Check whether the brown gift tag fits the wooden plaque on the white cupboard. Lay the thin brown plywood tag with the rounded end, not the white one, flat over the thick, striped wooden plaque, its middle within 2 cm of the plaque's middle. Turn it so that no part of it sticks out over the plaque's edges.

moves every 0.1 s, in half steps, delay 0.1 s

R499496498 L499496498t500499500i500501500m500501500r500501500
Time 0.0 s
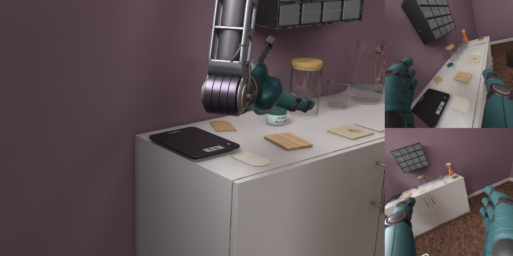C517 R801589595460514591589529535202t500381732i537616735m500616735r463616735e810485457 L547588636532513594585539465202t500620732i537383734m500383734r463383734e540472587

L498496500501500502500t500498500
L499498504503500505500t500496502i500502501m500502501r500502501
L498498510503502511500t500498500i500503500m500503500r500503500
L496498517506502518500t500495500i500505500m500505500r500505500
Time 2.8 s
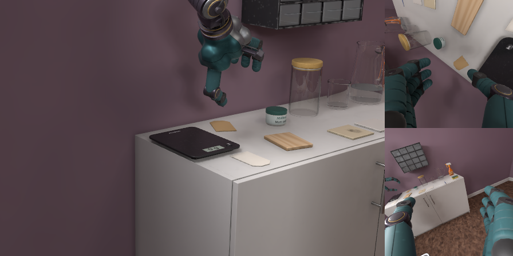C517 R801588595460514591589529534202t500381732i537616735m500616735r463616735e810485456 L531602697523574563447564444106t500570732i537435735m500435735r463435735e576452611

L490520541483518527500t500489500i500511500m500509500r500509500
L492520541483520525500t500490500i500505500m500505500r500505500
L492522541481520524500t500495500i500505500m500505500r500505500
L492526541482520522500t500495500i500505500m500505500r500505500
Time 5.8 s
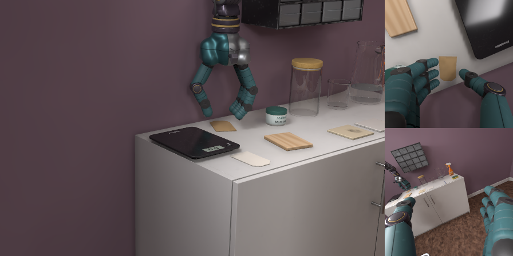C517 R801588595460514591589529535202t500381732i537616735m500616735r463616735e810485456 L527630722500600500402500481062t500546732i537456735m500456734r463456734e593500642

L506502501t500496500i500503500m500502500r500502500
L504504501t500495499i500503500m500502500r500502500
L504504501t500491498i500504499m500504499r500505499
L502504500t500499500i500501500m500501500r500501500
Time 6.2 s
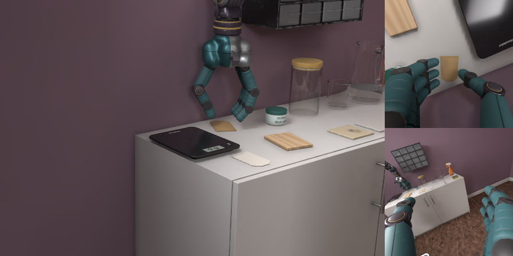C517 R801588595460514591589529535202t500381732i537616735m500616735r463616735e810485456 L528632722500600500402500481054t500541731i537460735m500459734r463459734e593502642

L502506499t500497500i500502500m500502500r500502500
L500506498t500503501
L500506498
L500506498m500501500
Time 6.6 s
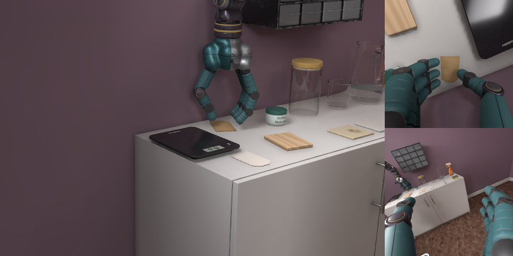C517 R801588595460514591589529535202t500381732i537616735m500616735r463616735e810485456 L528634723500600500402500481051t500540732i537462734m500460734r463461734e593503642

L500508498
L500508498
L501506496
L501506496
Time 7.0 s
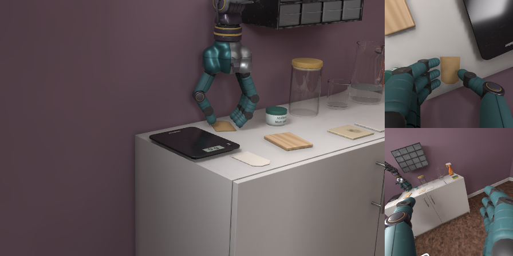C517 R801588595460514591589529535202t500381732i537616735m500616735r463616735e810485456 L528637723500600500402500481052t500541732i537462734m500461734r463461734e593505643

L500506498
L499506498
L499508496
L500496498
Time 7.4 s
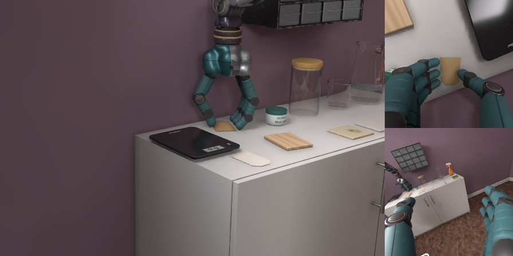C517 R801588595460514591589529535202t500381732i537616735m500616735r463616735e810485456 L528638723500600500402500481051t500541732i537462734m500461734r463461734e593506643

L501496496i500499500
hold
hold
hold
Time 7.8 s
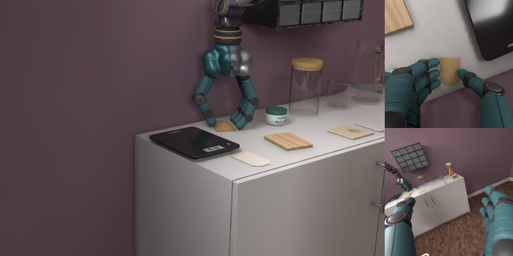C517 R801588595460514591589529535202t500381732i537616735m500616735r463616735e810485456 L528638723500600500402500481051t500541732i537461734m500461734r463461734e593506643

hold
Lt500499500i500501500r500501500
Lr500500501
Lt500496499i500502500m500501500r500502500
Lt500493498i500503499m500503499r500503499
L499498498t500491498i500504499m500504499r500504499
Li500504499m500504499r500504499
Lt500495499i500503500m500503500r500503500
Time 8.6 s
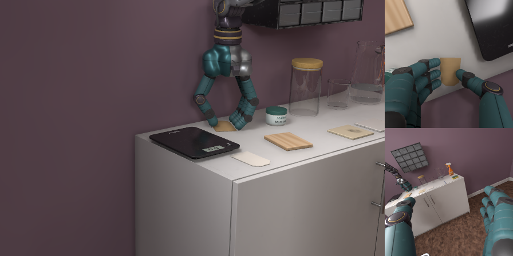C517 R801588595460514591589529535202t500381732i537616735m500616735r463616735e810485456 L528638723500600500402500481041t500533730i537465733m500464733r463465734e593506643

Lt500496500i500503500m500503500r500503500
Lt500497500i500503500m500503500r500503500
L500494498t500497500m500503500r500503500
L501484496
L503470495
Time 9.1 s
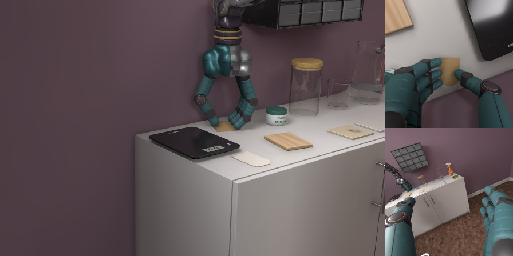C517 R801588595460514591589529535202t500381732i537616735m500616735r463616735e810485456 L528638723500600500402500481035t500531730i537467734m500467733r463467734e593505643

L512452486
L525440475500498500500
L544448456500492500500
L563464440498488500500
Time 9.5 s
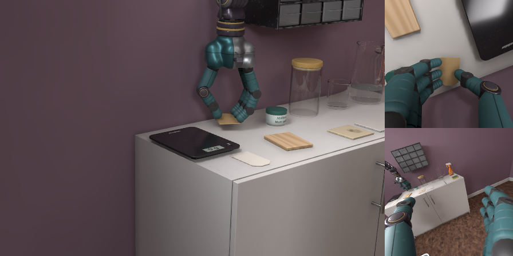C517 R801588595460514591589529535202t500381732i537616735m500616735r463616735e810485456 L532629720500600501402500480035t500531730i537467734m500467734r463467734e599489641

L573482432496488499500e562424491
L574490430496488499500e560436491
L574498430496488499500e555444487
L574500428496486499500e549448486
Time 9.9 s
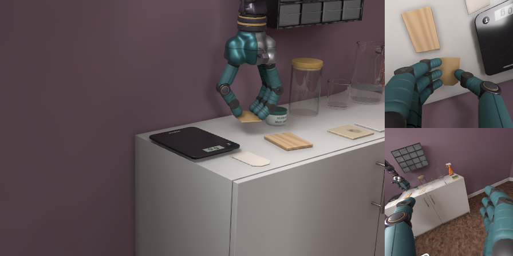C517 R801589595460514591589529535202t500381732i537616735m500616735r463616735e810485456 L548626705499600502404500470035t500531730i537467734m500467734r463467734e612470638

L574502428494486499500e547456487
L571504431494488499500e542464488
L565508440496488499500e537476491
L555510448496488499500
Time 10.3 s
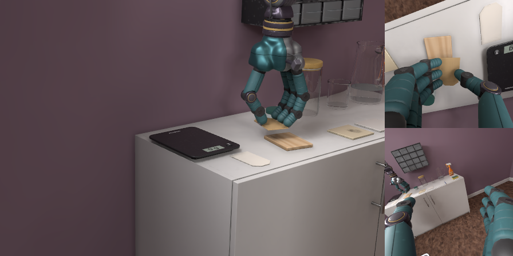C517 R801589595460514591589529535202t500381732i537616735m500616735r463616735e810485456 L566628689499600502408500460035t500531730i537467734m500467734r463467734e620459633

L539508462495490497500
L522506477497492497500
L509504490
L501502494
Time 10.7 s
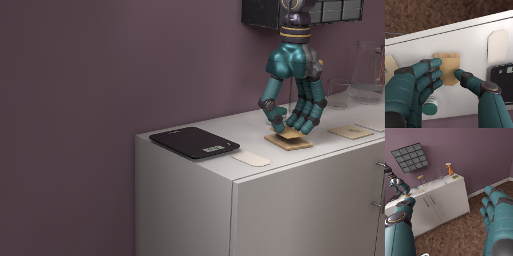C517 R801588595460514591589529535202t500381732i537616735m500616735r463616735e810485456 L572630684499600501411500454035t500531730i537467734m500467734r463467734e623457632

hold
hold
L499496498498500500500
hold
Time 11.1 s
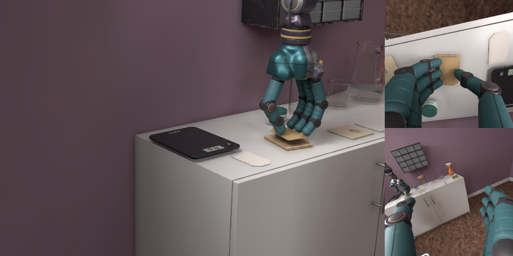C517 R801588595460514591589529535202t500381732i537616735m500616735r463616735e810485456 L572630684500600500411500454035t500531730i537467734m500467734r463467734e623458633

hold
L500496498
hold
L500494498
L499492496
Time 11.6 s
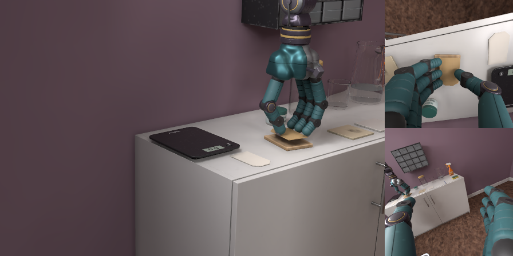C517 R801588595460514591589529535202t500381732i537616735m500616735r463616735e810485456 L572630684500600499411500454035t500531730i537467734m500467734r463467734e623458633

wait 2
L500496498
hold
L500496498
L502500500
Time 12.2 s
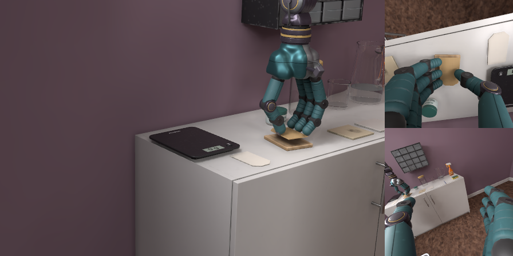C517 R801588595460514591589529535202t500381732i537616735m500616735r463616735e810485456 L572630684500600499411500454035t500531730i537467734m500467734r463467734e623457633

L503502503
L505502503
L505502503502502500500
L504502501
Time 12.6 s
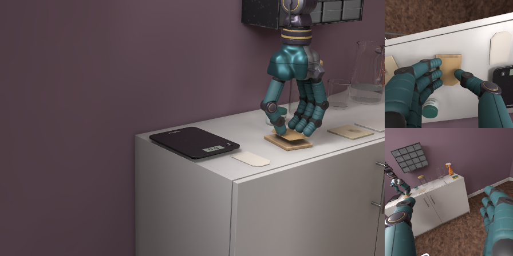C517 R801588595460514591589529535202t500381732i537616735m500616735r463616735e810485456 L573631685500600500411500455035t500531730i537467734m500467734r463467734e624458633

L502504500
L504504501
L502504500
L502504500
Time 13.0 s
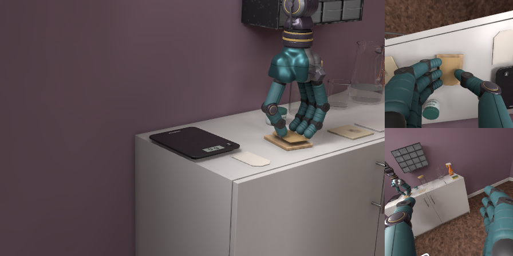C517 R801588595460514591589529535202t500381732i537616735m500616735r463616735e810485456 L574633686500600500411500455035t500531730i537467734m500467734r463467734e624460634

L500504498
L500506498
L500508498
L500508498
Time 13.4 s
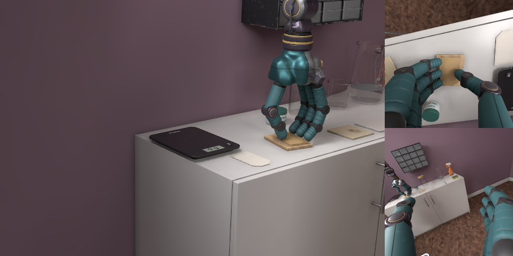C517 R801588595460514591589529535202t500381732i537616735m500616735r463616735e810485456 L574635686500600500411500455035t500531730i537468734m500468734r463468734e623461635

L500496498
L499496498
hold
L499496496
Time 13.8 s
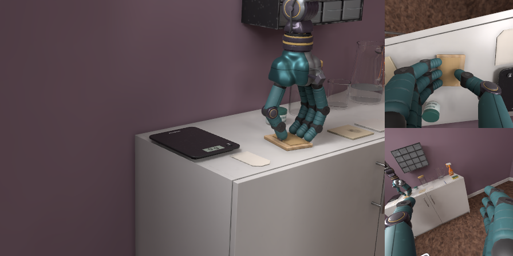C517 R801588595460514591589529535202t500381732i537616735m500616735r463616735e810485456 L574635686500600500411500455035t500531730i537468734m500468734r463468734e623461635

hold
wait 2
Lt500499499i500501500m500501500r500501500
Lt500503500i500499500m500499500r500499500
Lt500506502i500497501m500497501r500497501
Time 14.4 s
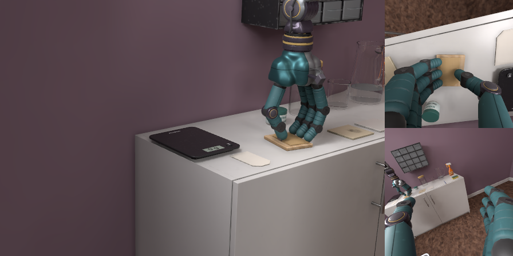C517 R801588595460514591589529535202t500381732i537616735m500616735r463616735e810485456 L574635686500600500411500455036t500531730i537467734m500467734r463468734e623461635

Lt500507502
Lr500496501
L499496498r500498500
Lt500506500i500497500m500497500r500497500
